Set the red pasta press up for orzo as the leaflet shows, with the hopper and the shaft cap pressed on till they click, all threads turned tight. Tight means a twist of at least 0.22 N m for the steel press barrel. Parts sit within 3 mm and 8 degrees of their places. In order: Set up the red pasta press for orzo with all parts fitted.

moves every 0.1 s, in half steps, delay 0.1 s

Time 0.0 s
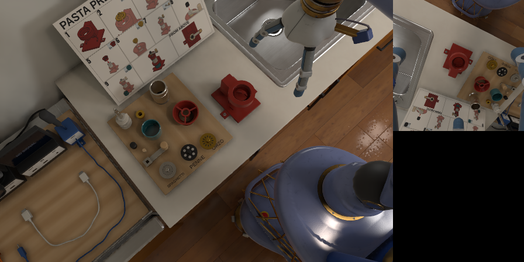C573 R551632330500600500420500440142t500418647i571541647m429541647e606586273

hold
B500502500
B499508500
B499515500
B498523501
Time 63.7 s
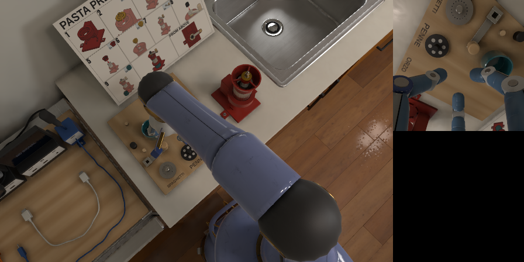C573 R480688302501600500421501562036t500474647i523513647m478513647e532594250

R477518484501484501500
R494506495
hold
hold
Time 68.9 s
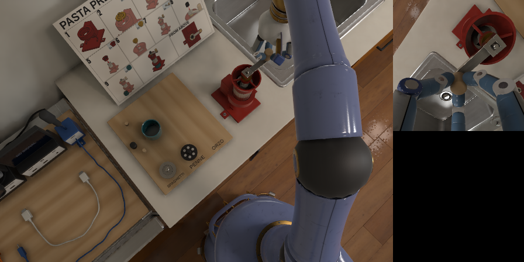C573 R546659349500600500419500558015t500485646i513507646m486508646e549597268

hold
R500500500
R500506500
R500512500499498501500t500520488i475486482m526484481
Rt500507497i491495495m510494495
Rt500499500i501500500m500501500
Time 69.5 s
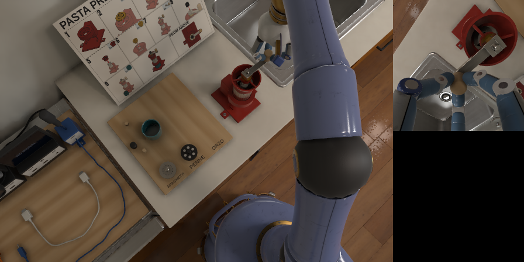C573 R546661349500600499418500557015t500485646i513507646m486508646e549597268

Rt500499500i501501500m499501500
Rt500499500i501501500m499501500
Rt500498499i501501499m499501499
R500494500
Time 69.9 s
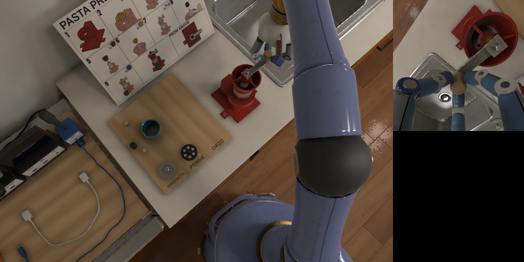C573 R546661349500600499418500557021t500482646i515509646m483510647e549597268

R500470500t500494500i505503500m495503499
R499446499
R490442493500498500500i505503501m497502501
R474454487500494500500
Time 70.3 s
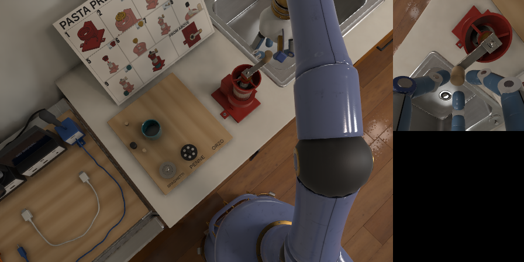C573 R545653349500600500418500557030t500477646i519511646m479512646e549597268

R442478471500488500500t500499500
R416502458500482500500
R398522448500478500500
R392534446500478500500
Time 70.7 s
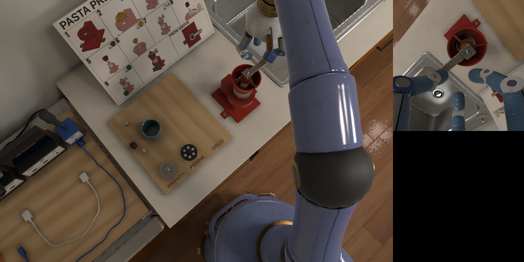C573 R529651340500600500412500547033t500476646i521512646m479512647e546594261

R392546446500478500500
R393556447499478501500e474496475
R398560448499478501500e471500481
R399562450499480501500
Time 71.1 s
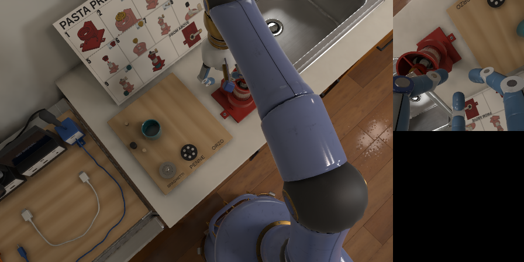C573 R509661330500600500406500534033t500476646i521512646m479512647e541593256

R399562450499480501500
R399562450501478501500
R401564448501478501500
R401562448499478501500
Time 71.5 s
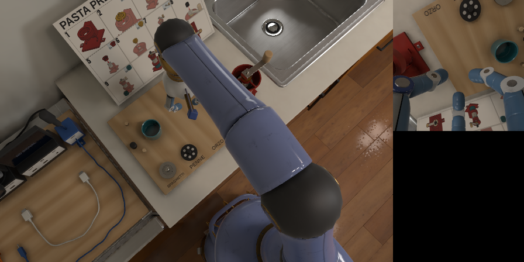C573 R485676318500600500401500517033t500476646i521512646m479512647e534595255

R399562450499478501500
R399564450501480501500
R399562450501480501500
R405558452500480503500
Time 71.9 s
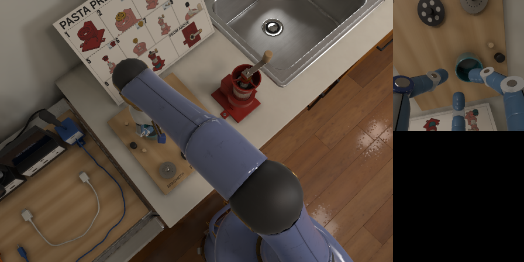C573 R467688308501600500400501503033t500476646i521512646m479512647e522601257

R425548463500484503500
R447534472500488503500
R473516485
R490504496
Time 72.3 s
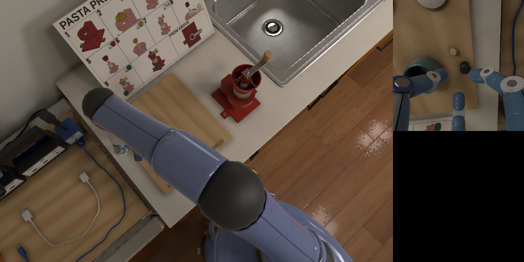C573 R452697300500600500400500492033t500476646i521512646m479512647e515606257

R499498501500500500500
hold
R501500501
hold
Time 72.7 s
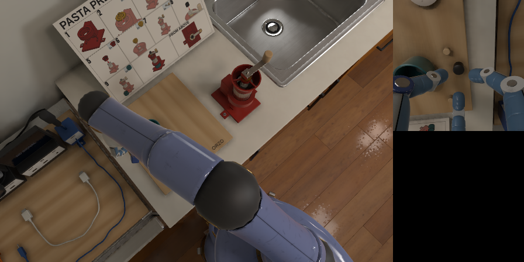C573 R452697300500600500400500492033t500476646i521512646m479512647e515607257

hold
R500522500
R500544500t500502500i498499500m503498499
R500552500t500504500i496498500m505497499
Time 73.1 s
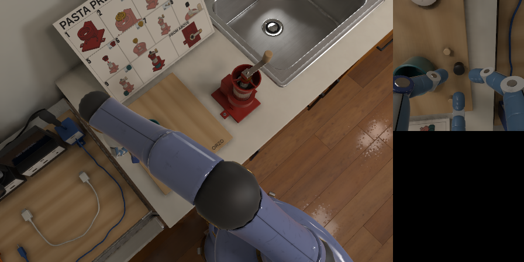C573 R452702300500600500400500492032t500476646i521512646m479512647e513608258

R501544499t500504500
R501526499t500504500i496498500m504497500
Rt500504500i496498500m503498500
Rt500504500i496498500m503498500
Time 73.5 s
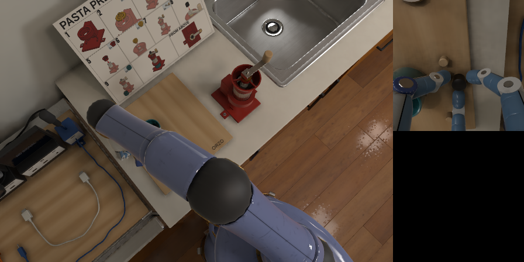C573 R452708300500600500400500492022t500480646i517510646m484509646e512610259

Rt500504500i496498500m504498500
Rt500504500i496497500m504498500
Rt500503499i495497498m504497498
Rt500510494i486492491m514492491
